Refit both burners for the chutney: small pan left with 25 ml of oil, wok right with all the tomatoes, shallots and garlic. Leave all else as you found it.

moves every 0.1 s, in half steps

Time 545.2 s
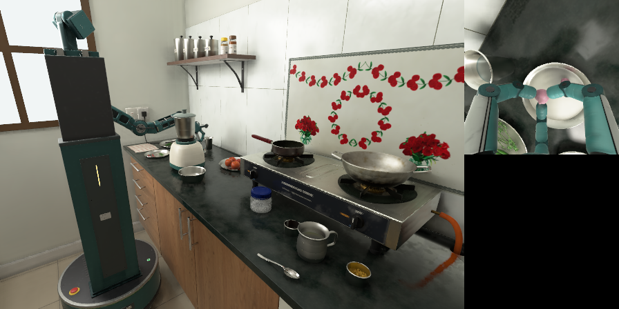C518 R446604654523595521439531427020t500482636i516509636m484509635e369565592

R483414469502502491500
R483404467502502491500
R483404467502502491500
R483404467502502491500
R483404467501502489500
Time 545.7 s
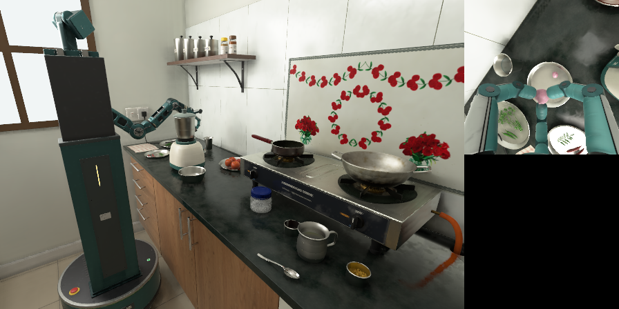C518 R442579645533592522441538429020t500481636i516509636m484509635e367570589

R483402467501504489500
R483402469502504491500
R485402469502502491500
R485404467502502491500
R485402467502502491500
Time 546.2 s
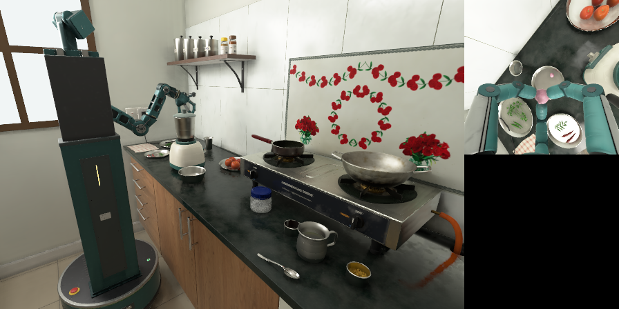C518 R437553636542588523443546432020t500481636i516509636m484509635e370565590

R483402467502502491500
R483402467502502491500t500504497i494495496m505496496
R482406465502502491500i494495496m505496496
R481406462503504489500i494495496m505496496
R478410456503504489500i494495496m505496497
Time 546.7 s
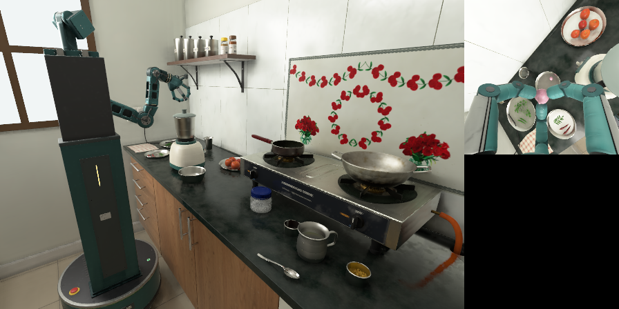C518 R433527627551582525446553435020t500481636i516509636m484509635e378554592

R474416449501502489500i494495496m505496497
R469428440501502489500i494495496m505495497
R469454440502504491500i494495496m505495497
R474478449502502493500i494495496m505495497
R486494471i494495496m505495497
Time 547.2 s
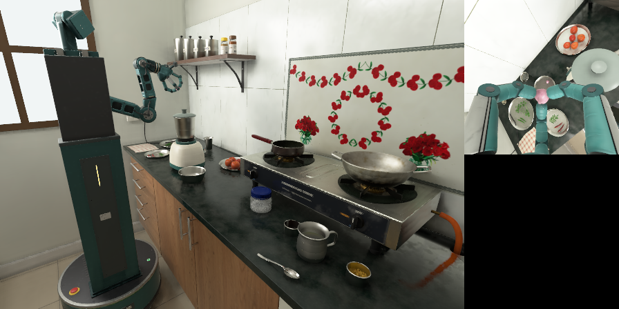C518 R426513612559577525450559437020t500481636i516509636m484509635e385546588

R495500489i494495496m505495496
R500500500i495495496m505495496
Ri495495496m505495496
Ri495495497m505495497
Ri495495497m504495497 B498500500
